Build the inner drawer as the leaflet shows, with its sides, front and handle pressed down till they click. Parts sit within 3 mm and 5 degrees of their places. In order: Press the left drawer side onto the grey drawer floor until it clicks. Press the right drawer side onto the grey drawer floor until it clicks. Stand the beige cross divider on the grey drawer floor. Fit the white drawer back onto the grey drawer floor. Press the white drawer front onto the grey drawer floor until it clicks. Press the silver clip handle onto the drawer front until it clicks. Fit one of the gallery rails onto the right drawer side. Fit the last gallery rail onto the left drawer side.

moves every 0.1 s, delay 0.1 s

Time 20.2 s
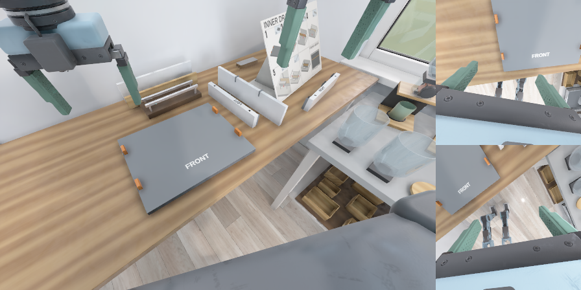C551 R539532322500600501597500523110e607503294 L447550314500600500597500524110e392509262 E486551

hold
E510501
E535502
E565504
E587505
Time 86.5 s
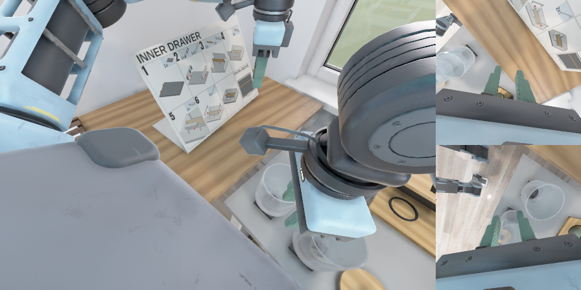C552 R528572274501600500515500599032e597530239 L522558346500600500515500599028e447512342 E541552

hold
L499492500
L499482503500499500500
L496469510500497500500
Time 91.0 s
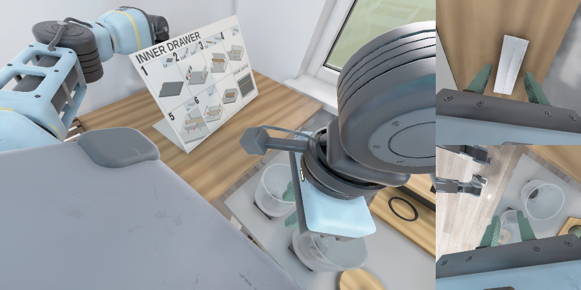C552 R528572274501600500515500599032e597530239 L446607417501600500439500579062e423540345 E541552

L500510500
L500504500
hold
hold
L500500500500500500460
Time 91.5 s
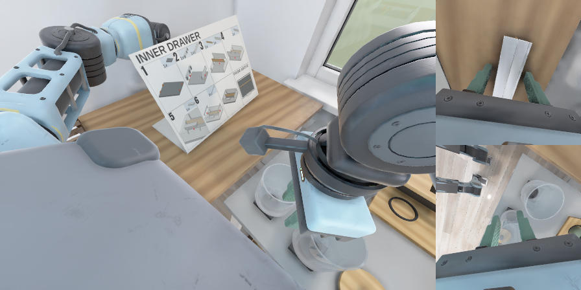C552 R528572274501600500515500599032e597530239 L446610418501600500439500579062e424543345 E541552

L500500500500500500460
L500500500500500500460
L500500500500500500460
L500499500
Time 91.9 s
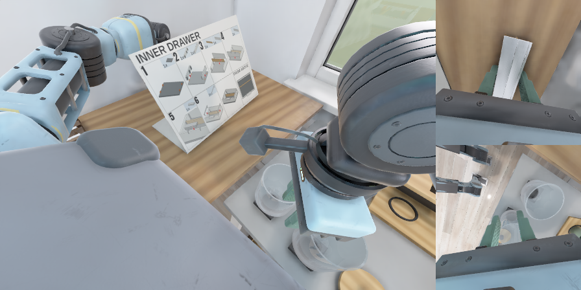C552 R528572274501600500515500599032e597530239 L446610418501600500439500579039e424543345 E541552

L500495500e501494501
L500489500
L500481500
L499476500
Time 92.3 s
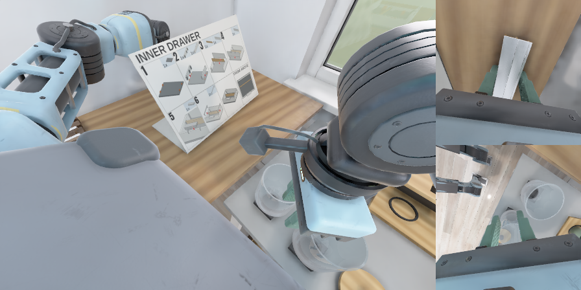C552 R528572274501600500515500599032e597530239 L446608418501600500439500579039e424540345 E541552

L500478500
L500485500
L500493500
hold
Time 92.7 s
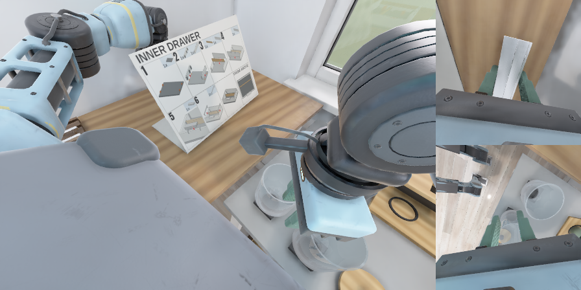C552 R528572274501600500515500599032e597530239 L446600418501600500439500579039e423537344 E541552

hold
L500492496
L500483491
L499472481
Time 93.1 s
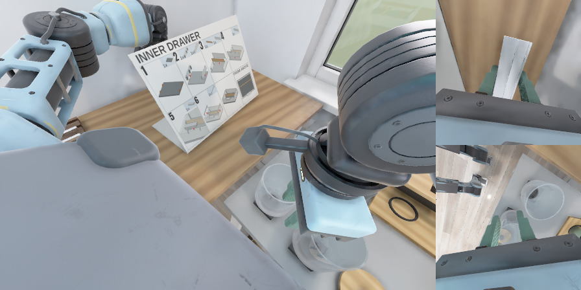C552 R528572274501600500515500599032e597530239 L446598417501600500439501579039e422536344 E541552

L499465472
L498462466
L498465466
L499480473
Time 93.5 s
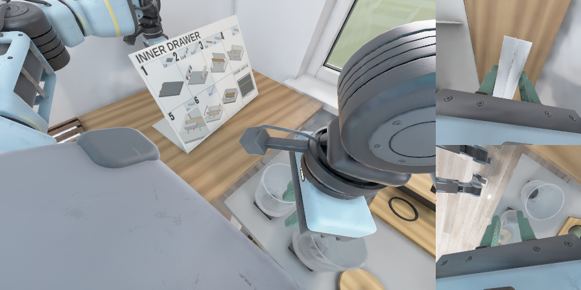C552 R528572274501600500515500599032e597530239 L446584406501600501439500579039e408532339 E541552

L499497483499500501500
L500504492
hold
L500500500
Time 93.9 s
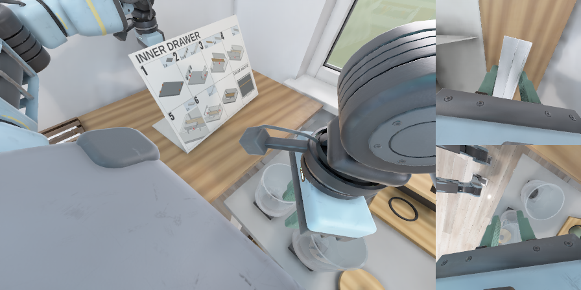C552 R528572274501600500515500599032e597530239 L445580398500600500439500579039e402532335 E541552

hold
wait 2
B497500501
B491501505
B481503510
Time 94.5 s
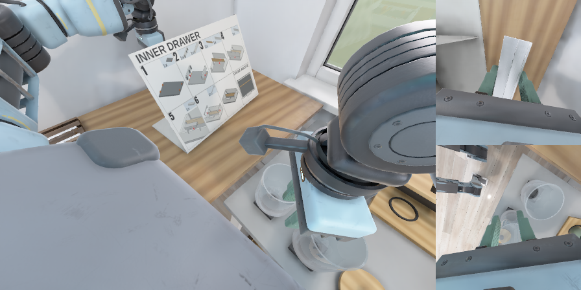C552 R528572274501600500515500599032e596530239 L445580398500600500439500579039e401532335 E541552

B470504515
B460505520
B452506525
B445506528
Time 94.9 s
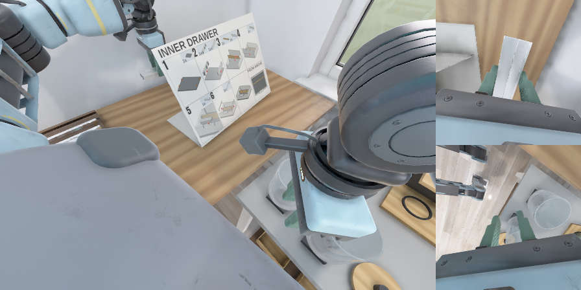C552 R528572274501600500515500599032e596530238 L445580398500600499439500579039e401532335 E541552

B439507531
B435507533
B433507534
B433507534
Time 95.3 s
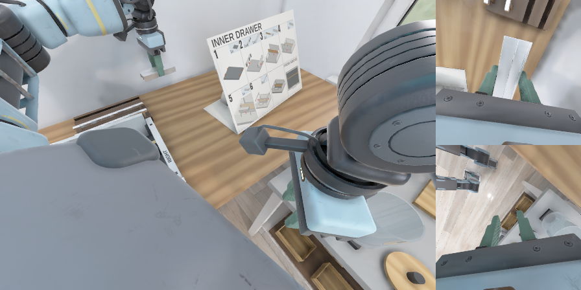C552 R528572274501600500515500599032e596530239 L445580398500600500439500579039e401532335 E541552

B433508534
B435507533
B439507531
B445506529
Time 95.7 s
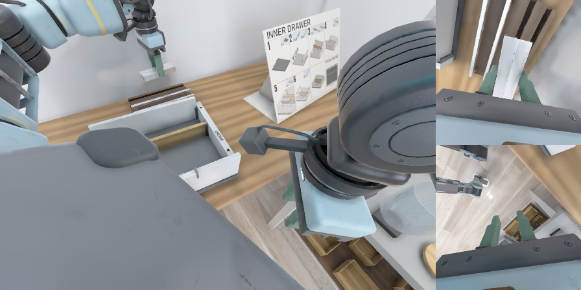C552 R528572274501600500515500599032e597530239 L445580398500600500439500579039e402532335 E541552

B452505525
B460505521
B469504516
B479503511
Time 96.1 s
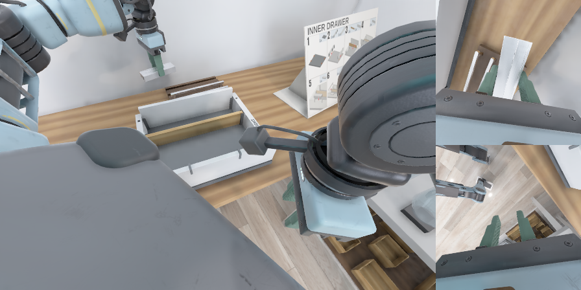C552 R528571274501600500515499599032e597530239 L445580398500600500439500579039e402532336 E541552

B490501505
hold
hold
hold
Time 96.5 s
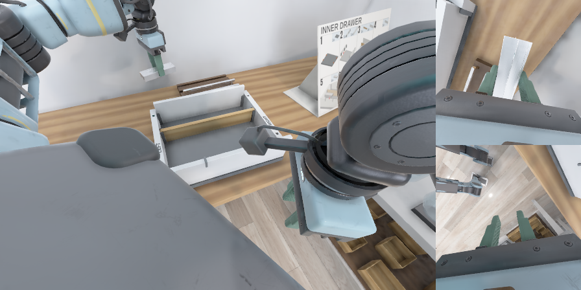C552 R528572274501600500515499599032e597530239 L445580398500600500439500579039e402532336 E541552

hold
hold
hold
hold
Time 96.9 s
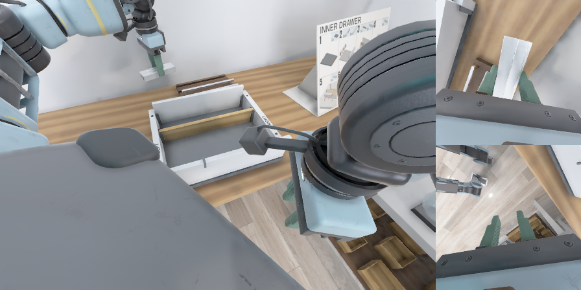C552 R528572274501600500515500599032e597530239 L445580398500600500439500579039e402532336 E541552

L501499499500505500500
L502497497500510500500
L504497493501514501500
L506497490501517501500
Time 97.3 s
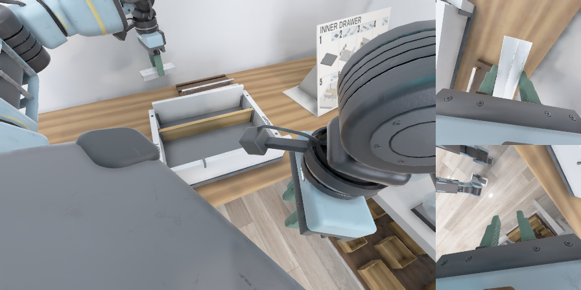C552 R528572274501600500515500599032e597530239 L446580398500600500445500583039e401532335 E541552

L508497488501519501500
L510497486501519501500
L511498485500519501500
L511498484500519501500
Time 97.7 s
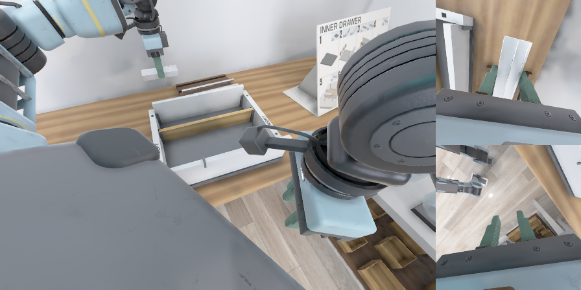C552 R528572274501600500515500599032e597530239 L449579393499600502469498595039e399533334 E541552

L511499483500519501500
L511499482501519501500
L511499482500519501500
L512498482500518502500
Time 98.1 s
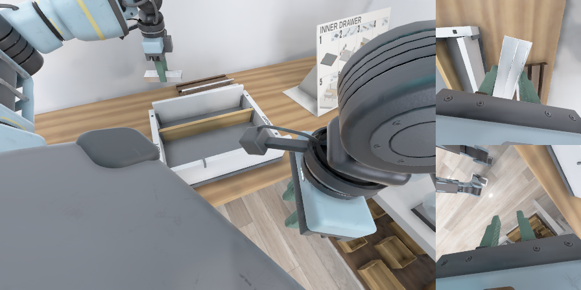C552 R528572274501600500515500599032e597530239 L454578385498600503497497600039e398533333 E541552

L513499482500518502500
L513499482500519501500
L512499481500519501500e500496499
L512499481500519502500
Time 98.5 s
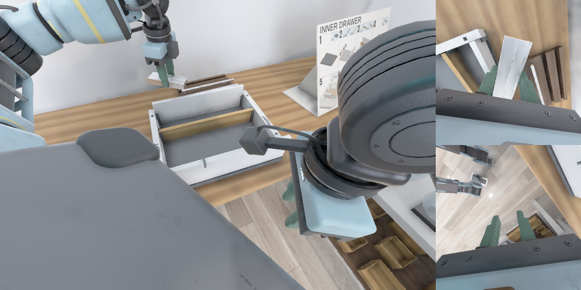C552 R528572274501600500515500599032e597530239 L459577378496600504525497597039e398533333 E541552

L513499481500519502500
L513500481500519502500
L513499480500519501500
L513499480500519502500
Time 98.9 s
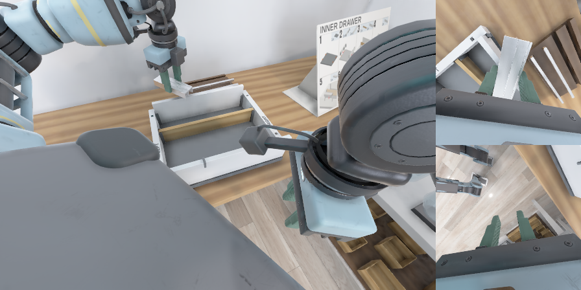C552 R528571274501600500515500599032e597530239 L465577369495600506552497586039e398532334 E541552

L514500480500518502500
L514500481499518502500
L513499481499519502500
L513499480500519502500
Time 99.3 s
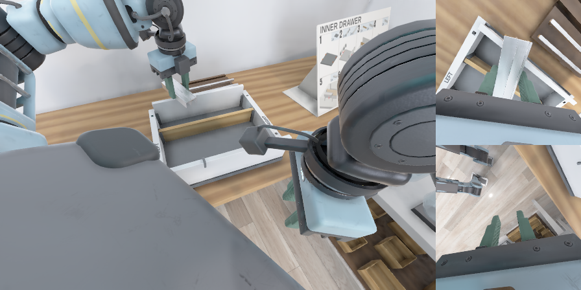C552 R528571274501600500515500599032e597530239 L470577361494600507573499568039e401531335 E541552

L513499480500519502500
L513500480499519502500e511493504
L513500480499519503500e511491504
L514500481500518503500e512492505
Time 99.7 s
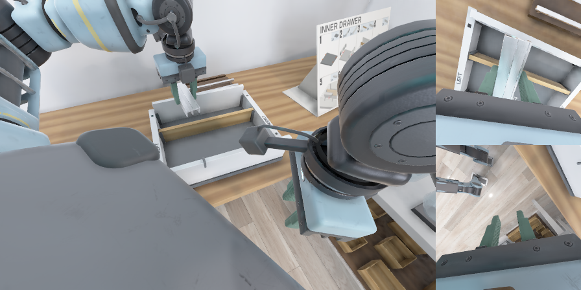C552 R528571274501600500515500599032e597530239 L476577352493599509590502544039e404529336 E541552

L514500481500518502500e513494505
L513500480499519502500e512493504
L513500480499519503500
L513499480499519503500
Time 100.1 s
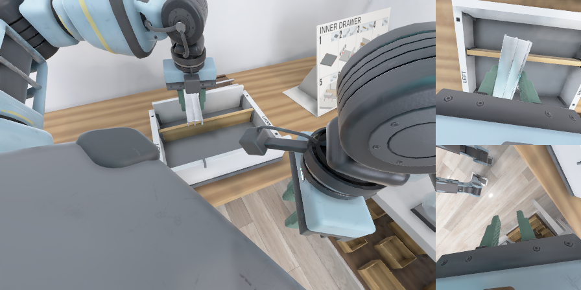C552 R528572274501600500515500599032e597530239 L482577344492599510598506517039e410526338 E541552

L513500481499519503500
L513500481499518502500
L513500481499518503500
L513500481499519503500
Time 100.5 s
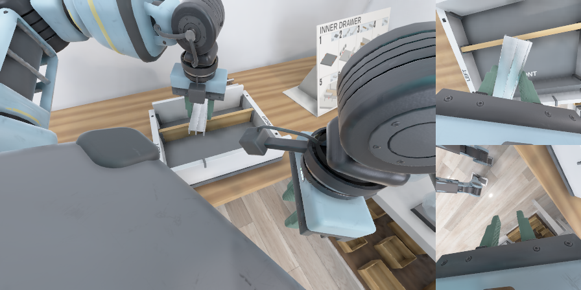C552 R528572274501600500515500599032e597530239 L488577335491599512599510489039e417523341 E541552

L513501481499519503500
L512501481499519503500e520491502
L512501482499518503500
L512501482499518503500
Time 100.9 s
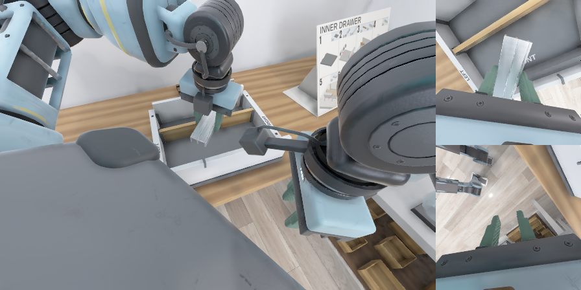C552 R528572274501600500515500599032e597530239 L493577327490599513591514462039e425520342 E541552

L512501482499519503500
L512501482499519503500
L512502483499518504500
L511502484499518504500
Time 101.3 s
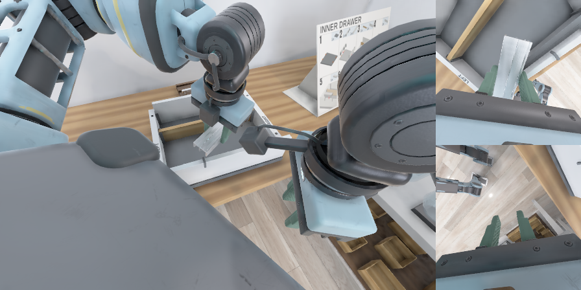C552 R528571274501600500515500599032e597530239 L498577320489598515576518438039e435518343 E541552

L510503484499519503500e521496499
L510504485499519503500e520496499
L509504487499518504500e520498499
L508505489498517504500e518500499
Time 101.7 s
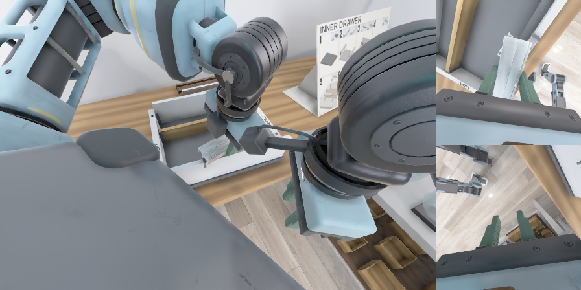C552 R528571274501600500515500599032e597530239 L503579313488598517555520419039e444517343 E541552

L505506493499515503500
L502506496499512502500
hold
hold
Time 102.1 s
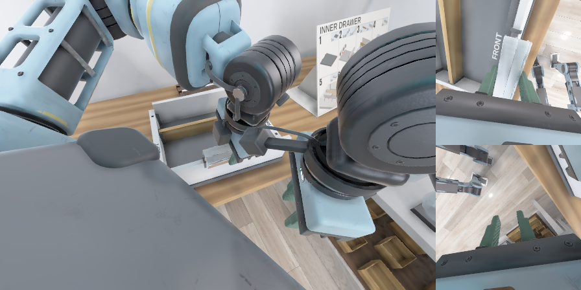C552 R528572274501600500515500599032e597530239 L505582309487598518534521408039e450518343 E541552

L500500500500500500500
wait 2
L502503499
L503506499500500501500
L502506500
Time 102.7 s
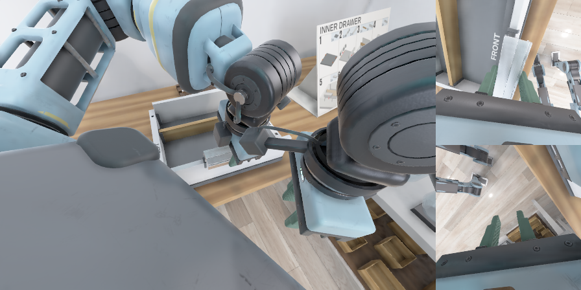C552 R528572274501600500515500599032e597530239 L506583309487598518533521408039e450518343 E541552

L501504500
L502502501500501499500
L503501501501501498500
L502501502501501497500
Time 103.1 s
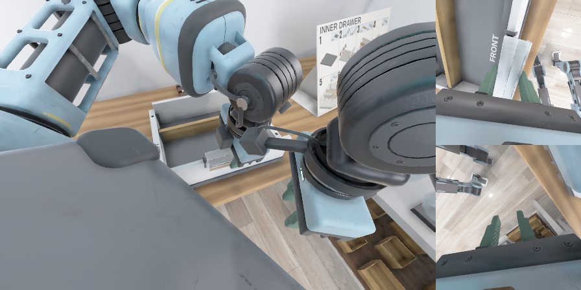C552 R528572274501600500515500599032e597530239 L507584309487598518532521408039e452519343 E541552

L501502503501501495500
L500502504496500495500
L500502503490500495500
L500503501487500495500
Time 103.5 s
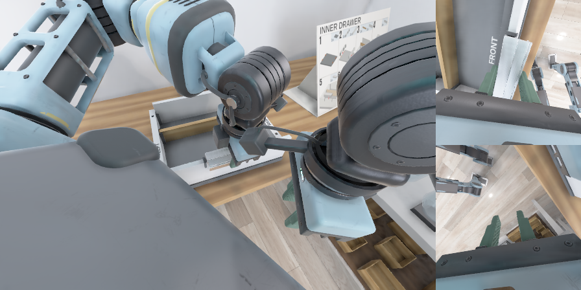C552 R528572274501600500515500599032e597530239 L506585310493599514533516407039e448521344 E541552

L500505500488500495500
L500507500492500497500
L500509500
L501510500
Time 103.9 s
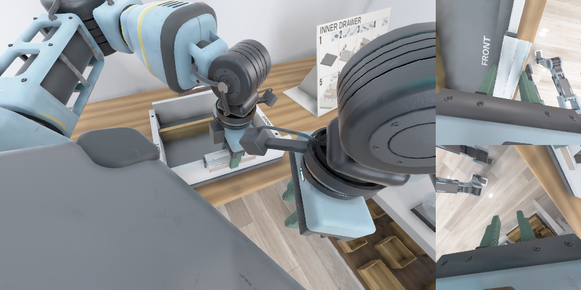C552 R528572274501600500515500599032e597530239 L506588310499600500533500406039e439526345 E541552

L501511500
L500514500e502502500
L501516500e501504501
L501517500
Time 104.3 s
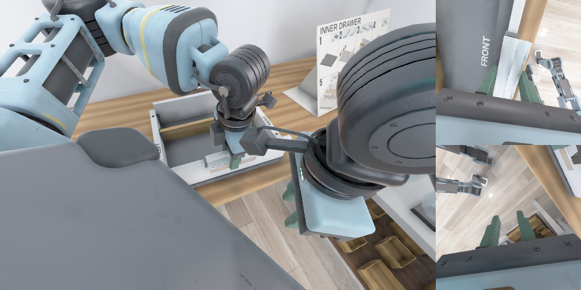C552 R528572274501600500515499599032e597530239 L507589310499600500533501406039e440526346 E541552

L501516500
L500511500
L500506500
L500501500
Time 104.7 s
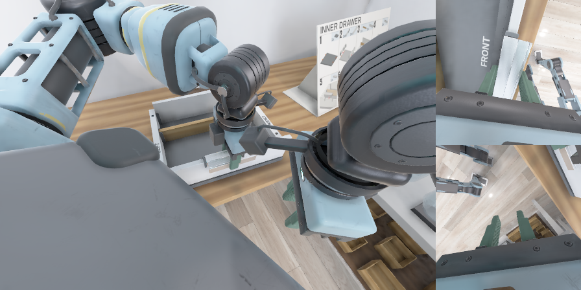C552 R528571274501600500515500599032e597530239 L506588310499600500533500406039e439526346 E541552

L501497500
L501496500
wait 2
L501496500500500501521
hold
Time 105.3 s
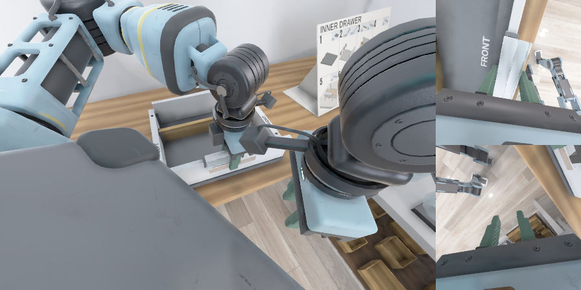C552 R528571274501600500515500599032e597529239 L506588310499600500533500406039e439526345 E541552

L500497499
hold
L499495500
L500487500
